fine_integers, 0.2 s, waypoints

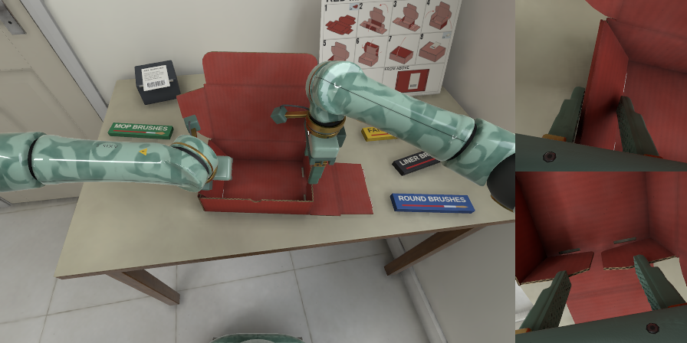R 499 -122 84, 0 0 -100, 100 -1 0, 69. L 509 108 50, 55 -1 -84, -4 -100 -2, 36. Base. Head 0 55. Camera 157 0 543, 57 0 -82, 0 -100 0
49859,-12230,8372,22293,22134,0,6921,50861,10825,4995,-30054,658,-8915,3643,0,0,0,3,9590

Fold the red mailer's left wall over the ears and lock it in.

49541,-12297,7160,22301,22145,-125,7059,50999,11519,4146,-29976,695,-8882,2543,-2,1,-2,33,9596
